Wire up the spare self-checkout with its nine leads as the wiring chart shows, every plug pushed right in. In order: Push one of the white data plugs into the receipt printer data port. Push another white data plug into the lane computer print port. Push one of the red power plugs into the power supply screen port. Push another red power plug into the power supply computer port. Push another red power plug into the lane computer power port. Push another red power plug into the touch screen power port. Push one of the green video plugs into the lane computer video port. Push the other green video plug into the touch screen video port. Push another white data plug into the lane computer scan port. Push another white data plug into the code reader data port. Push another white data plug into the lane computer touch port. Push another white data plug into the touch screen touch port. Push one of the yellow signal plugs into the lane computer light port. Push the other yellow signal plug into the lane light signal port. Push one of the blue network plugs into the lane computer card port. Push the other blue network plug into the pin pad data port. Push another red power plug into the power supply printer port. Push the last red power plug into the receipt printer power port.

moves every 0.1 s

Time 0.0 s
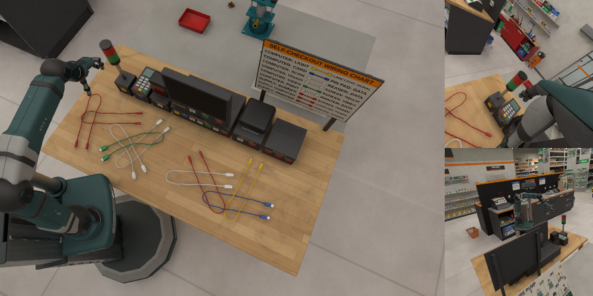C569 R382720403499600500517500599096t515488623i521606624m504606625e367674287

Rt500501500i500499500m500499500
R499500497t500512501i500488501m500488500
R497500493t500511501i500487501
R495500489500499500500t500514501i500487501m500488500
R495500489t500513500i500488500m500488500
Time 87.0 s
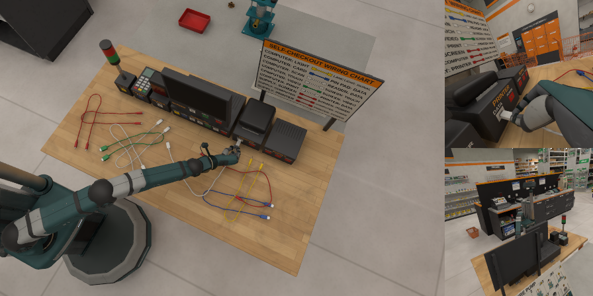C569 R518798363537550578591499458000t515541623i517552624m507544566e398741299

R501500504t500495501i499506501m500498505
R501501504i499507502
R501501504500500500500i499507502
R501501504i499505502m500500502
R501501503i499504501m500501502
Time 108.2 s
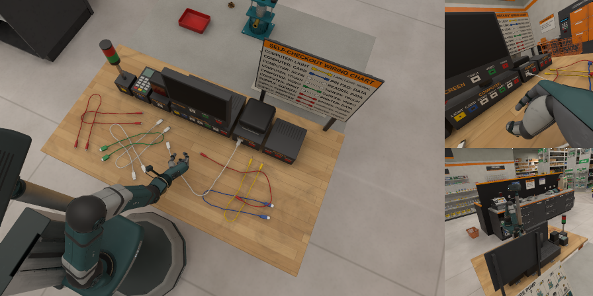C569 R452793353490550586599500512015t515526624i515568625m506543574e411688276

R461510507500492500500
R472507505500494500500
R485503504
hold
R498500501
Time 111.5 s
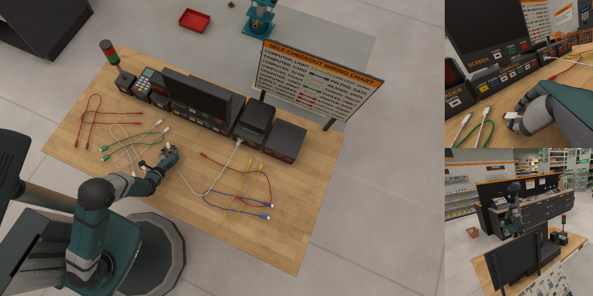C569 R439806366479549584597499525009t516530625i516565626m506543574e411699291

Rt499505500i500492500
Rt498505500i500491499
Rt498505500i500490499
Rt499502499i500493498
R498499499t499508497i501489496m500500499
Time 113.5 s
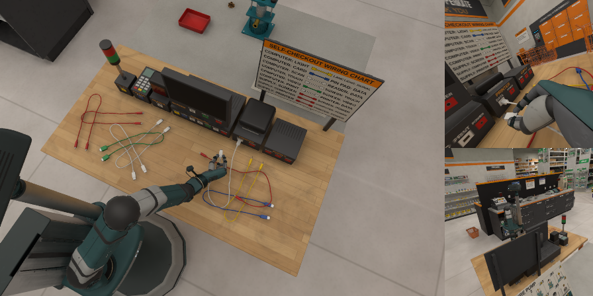C569 R503794349517538591598500482003t516534624i516559626m506545563e431700277

R552496484503508499500
R549496485503508499500
R542497487502506499500
R531498489501505500500
R518498492501503500500
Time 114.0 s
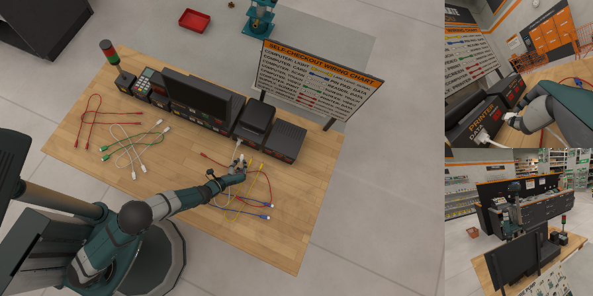C569 R524792344527535590596500471003t516534624i516559627m506545563e439706274

R508499495t501511496i501487495
Rt501507498i501491497
Rt501508498
hold
Rt501510497m500500501
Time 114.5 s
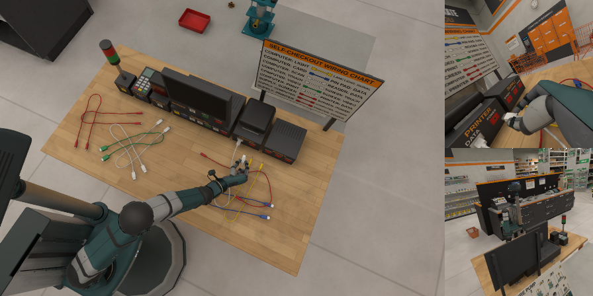C569 R525792343528534590596500471004t516532625i516559626m506545563e439706274

hold
B495500500
B486500500
B475500500
B465500501
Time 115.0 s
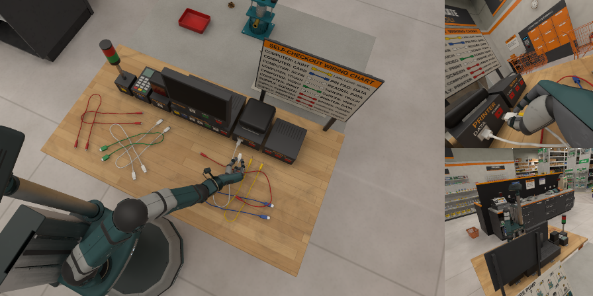C569 R519792346528534590596500471004t516533624i516559626m506545564e435706276

B456500501
B448500501
B442500501
B436500502
B431500502
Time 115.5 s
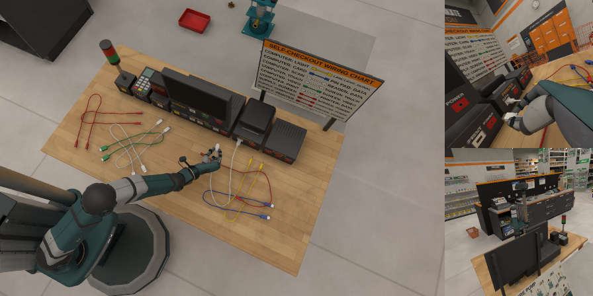C569 R492792359527534590596500471004t516533624i516559626m506545564e410706288

B428500502
B427500502
B428500502
B431500501
B435500501
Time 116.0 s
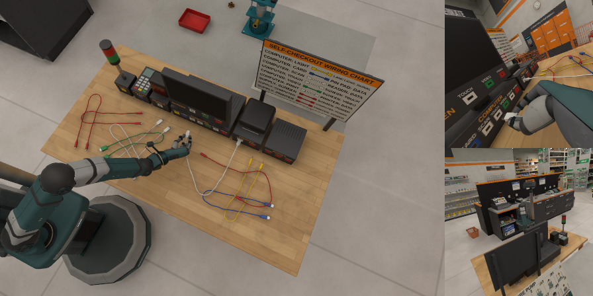C569 R458792375527534590596500471004t516533624i516559626m506545564e377706304

B439500501
B446500501
B454500501
B463500501
B473500501
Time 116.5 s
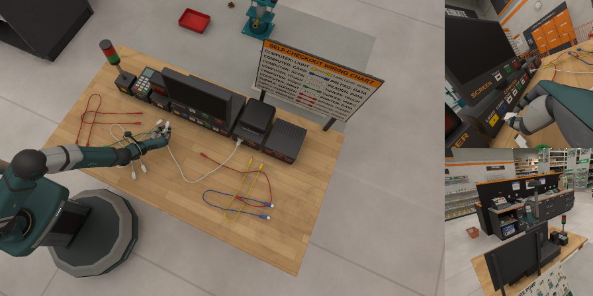C569 R436792386527534590596500472004t516533624i516559626m506545564e352706315

B483500500
hold
hold
hold
hold
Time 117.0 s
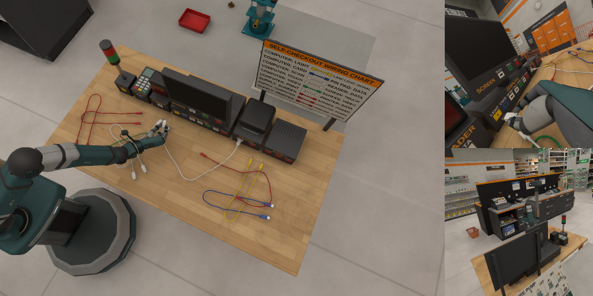C569 R433792387527534590596500472004t516533624i516559626m506545564e349706317

hold
hold
R501499499
R506495497500501500500
R514490494499502500500
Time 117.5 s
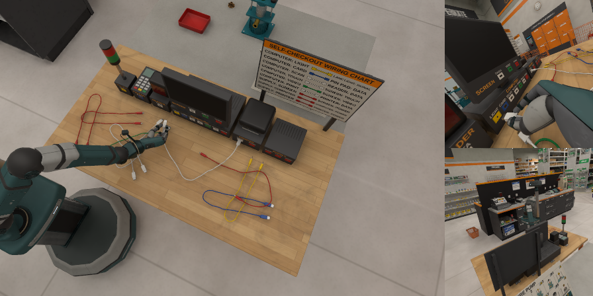C569 R435791386527534590596500471004t516533624i516559626m506545564e349706317

R524484490498503501500
R532478486497504501500
R538474483497505501500
R540474481497505501500
R543481479497505501500
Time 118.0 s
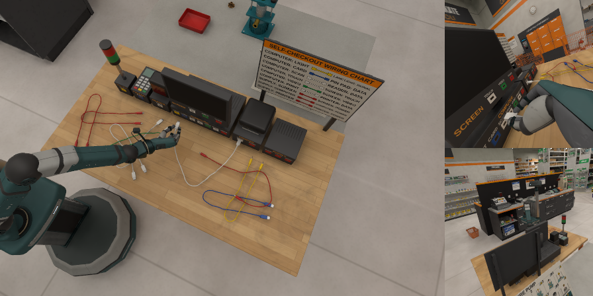C569 R453780379533539586593500464004t516533624i516559626m506545564e350704311

R546491479497505501500t501511497i501490497
R546506479497505501500t502512496i502488496m500500499
R544518479497505501500t502514496i502486496
R542525480497504501500t502515495i503485495
R540526482497504501500t501517495i503483494
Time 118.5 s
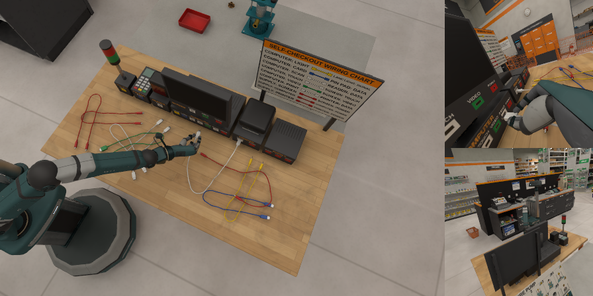C569 R475786370539545580590500456003t517534624i516559627m506545563e360715309

R535524488498503501500t501517494i503482493
R529521497
R522517507499500500500
R517515513499499500500
R512511516
